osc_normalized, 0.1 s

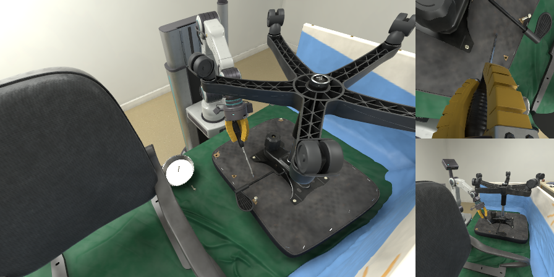R 423 -117 927, 41 -13 -90, 57 -74 37, 20. Camera 837 -494 1549, -59 33 -74, 56 82 -9

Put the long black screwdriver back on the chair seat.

[-0.031, 0.010, -0.044, 0.018, 0.065, -0.002, 1.00]
